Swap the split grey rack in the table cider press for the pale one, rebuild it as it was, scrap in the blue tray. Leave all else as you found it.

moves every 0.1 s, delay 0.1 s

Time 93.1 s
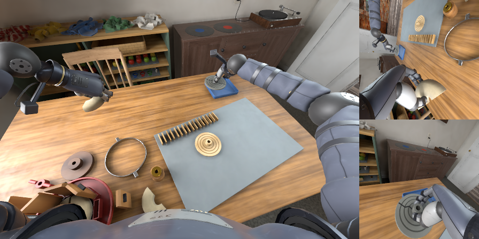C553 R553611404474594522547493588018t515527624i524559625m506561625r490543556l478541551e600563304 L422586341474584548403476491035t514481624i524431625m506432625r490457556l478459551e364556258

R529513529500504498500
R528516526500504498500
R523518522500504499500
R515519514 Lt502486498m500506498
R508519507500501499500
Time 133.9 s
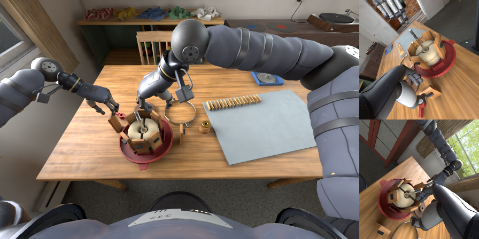C553 R485579321506598517400507495045t515517624i524577626m507576626r490540566l479540559e584542313 L423606339500600500400500497030t515475624i524431625m506430625r490460566l479461560e370566270

R531539503491501503500e533530484
R526538502492500503500e528524484
R520534502494500502500
R512530502
R505523501498500500500
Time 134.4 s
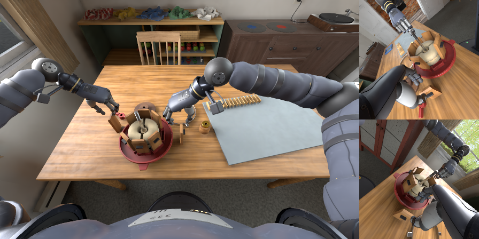C553 R501600322500600502400501496045t515517624i524577626m507576626r490540566l479539559e601557304 L422607339500600500400500497030t515475624i524431625m506430625r490460566l479461560e370566270

R502514500499500500500
R500507500
hold
R500500500
hold
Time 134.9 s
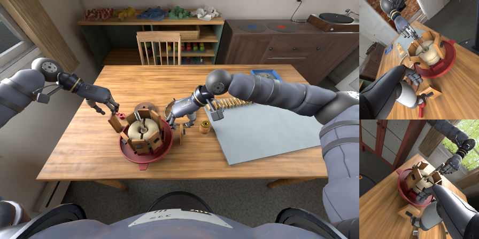C553 R502607322500600500400500496045t515517624i524577626m507576626r490540566l479539559e602561303 L423607339500600500400500497030t515475624i524431625m506430625r490460566l479461560e370566270

hold
R500504500t500505500i500495500m500494500 L500504500
R500510501 L500510500
R499515501500501501500i500495500m500494500 L500515500
R499516500t500504500i500496500 L500516500
R500513500500500500500t500501500i500499500 L500513500
R501509500t500505499i500497499m500497499r500500499l500501499 L500509500
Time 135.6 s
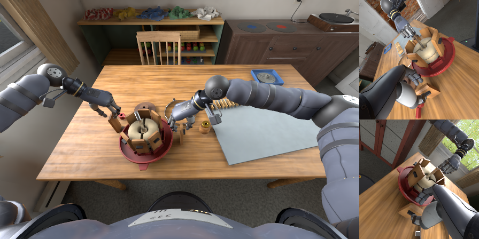C553 R502612322499600500400499497033t515522624i523571626m507570626r490540566l479539559e602565302 L423612339500600500400500497030t515475624i524431625m506430625r490460566l479461560e370568269

Rt500501500i500499500m500499500r499500500l501500500
Rt500505499i500496499m500498499r500500499l500500499
Rt500500501i500501500m500502500r500500501l500500501
hold
Rt500501501i500498501m500496501 Lt500496500i500503500m500504500
Rt500505500m500496500 Lt500495500i500504500m500505500
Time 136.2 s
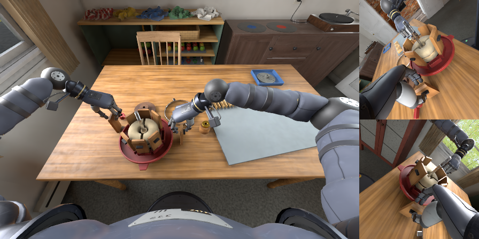C553 R502615322500600500400500496029t515525624i523569625m507569625r490540566l478539560e602566302 L422615339500600500400500497030t515475624i524431625m506430625r490460566l479461560e370568269

Rt500506500i500495500m500495500 Lt500495500i500504500m500505500
Rt500505500i500494500m500494500 Lt500496500i500504500m500505500
Rt500504500i500494500 Lt500496500i500504500m500505500
Rt500505500i500494500m500495500 Lt500496500i500504500m500505500
Rt500505500i500494500m500494500 Lt500496500i500504500m500505500
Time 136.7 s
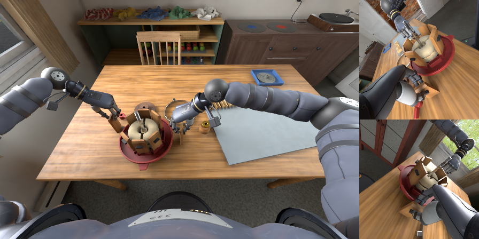C553 R502615322500600500400500496014t515532625i524561626m507561626r490540567l478539560e602566302 L422615339500600500400500497016t515469624i524437625m506438625r490460566l479461560e370568269

Rt500505500i500494500m500494500 Lt500496500i500504500m500505500
Rt500504499i500498499m500498499r500500499 Lt500501500i500504500m500501500
Rt501511496i499496498m499497497r500500498l501500498 L500500500499499500500i500504500
Rt501517494i498494497m499495496r500500497 Lt500498499i500501500m500501499
Rt501517494i498492497m499493496r500500497l501500497 L500500500500500500500t501490497i499501499m500504498r500500499l500500499
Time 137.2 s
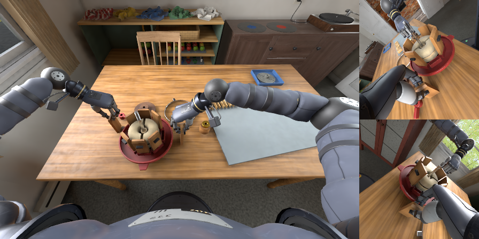C553 R502615322500600500400500496009t515534625i524557626m507558626r490540566l479539559e602566302 L422615339500600500400500496011t515468625i524442625m506442626r490460566l479461560e370568269

Ri499491497m500492497r500500497 Lt501485495i499504498m500507497r500500497l501500497
Ri499491497r500500497l501500497 Lt501483494i499507497m499509496
Rr500500497 Lt501484495r500500497l501499497
R500499500 L500499500r500500497l501500497
R500497500r500500497l500500498 L500497500r500500497l500500498
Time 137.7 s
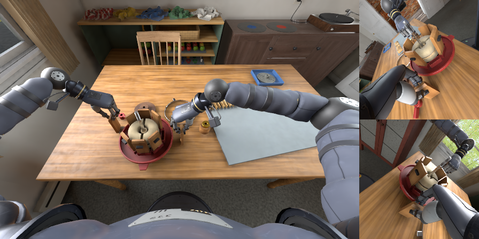C553 R502615322500600500400500496007t515535624i524557626m507558626r490540561l479539555e602566302 L422615339500600500400500496007t515465624i524442625m506443625r490460563l479461557e370568269

R500495500 L500495500t501485495r500500497l500500498
R500494499 L500494499
Rt502516494r500501498l500501498 Lr500499497l500499498
hold
hold
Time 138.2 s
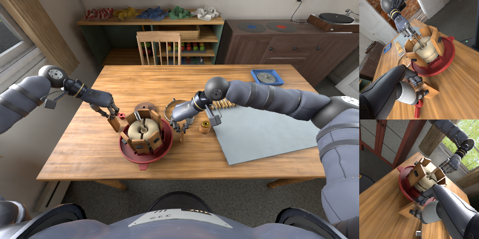C553 R502613322500600500400500496007t515535624i524557626m507558626r491540558l479540553e602565302 L422613339500600500400500496007t515465624i524442625m506443625r491460559l479460553e370568269

Rm499491496r499501499l500501499 Lr499499499l500499499
hold
R500497500 L501496500
R500492500r500502499l500501500 L501490500r500499499l500499499
R499484500 L502479497501500499500
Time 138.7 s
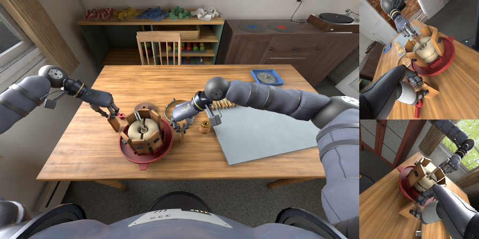C553 R502613322500600500400500496007t515535624i524557626m507557626r490541556l478541551e602565302 L422612339500600500400500496007t515465624i524442625m506443625r490459557l478459552e370568269

R497474500499500501500 L505467492502500499500
R491467501496500501500e492484508 L512463483504500498500
R483464503494500502500e485484512 L521466472505500497500
R475469504493500503500e478491514 L525475465506500497500
R469480505493500503500e473495515 L527486463506500497500
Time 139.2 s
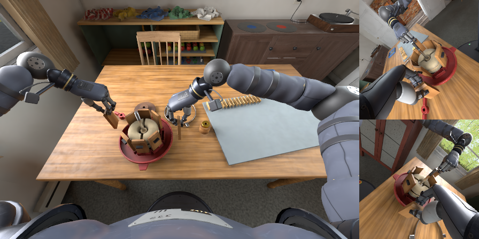C553 R498598323498600495400497496007t515535624i524557626m507557626r490543556l478542551e598558306 L428596332503600505400503497007t515465624i524442625m506443625r490458556l478458551e367562264

R470492504495500503500 L527495467505499497500
R475501503497500502500 L524502475503499498500
R483506502498500501500 L518505485502500499500
R490507501 L512507494
R495505500 L507506499
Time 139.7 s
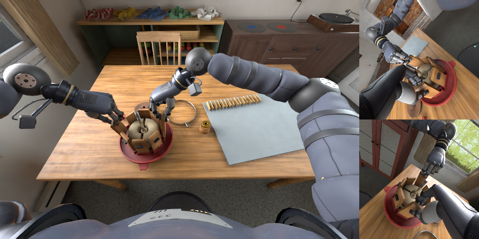C553 R484594325494599486400493497007t515535624i524557626m507557626r490543556l478542551e586558312 L441594317506599514400506496007t515465624i524442625m506443625r490458556l478458551e363557254

Rt503516495 L502502500500500499500
L500500500
hold
hold
hold
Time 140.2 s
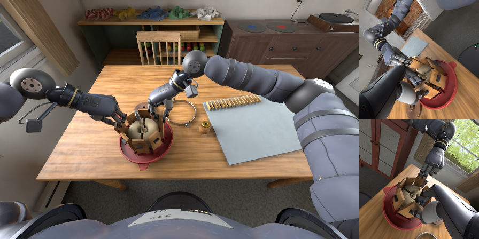C553 R482595325494599486400493497007t516535624i524557626m507557625r490543556l478542551e585559312 L443595317507599514400507496007t515465624i524442625m506443625r490458556l478458551e363558254

hold
L500500500
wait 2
R501502500500499502500 L500502500501503499500t500485495i498508497r500499499
R501504500500499503500 L499504500501505498500
R501505500 L499506499501504499500
R500505500 L500506499
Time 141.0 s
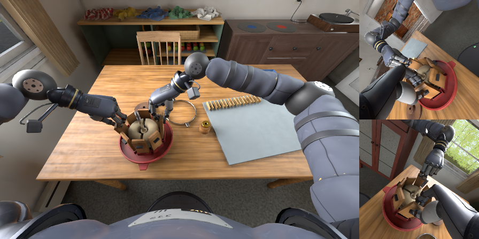C553 R483597325491599486401491496007t516535624i524557626m507557625r490543556l478542551e586561312 L443597317509599515400509501007t515465624i523442625m506443625r490457556l478458551e363558254

R500505499 L500504499
R500504500 L500503500
R500502501 L500503498
R500501503 L501502497
R500501502501500500500 L501500497499500500500
